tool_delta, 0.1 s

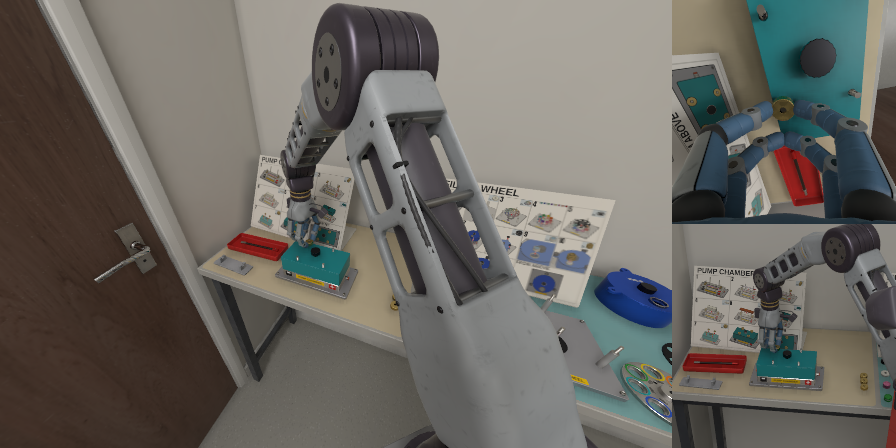R -102 442 593, 0 100 1, -53 0 -85, 19, tips 18 -18 146, 18 17 146, -18 5 142, -18 -6 142. Base. Head -18 33. Camera 541, 0 54 84, 100 0 0

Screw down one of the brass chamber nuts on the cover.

R503491499500500558485t500517493i500476490m500488494r500511494 B500500500 E501500
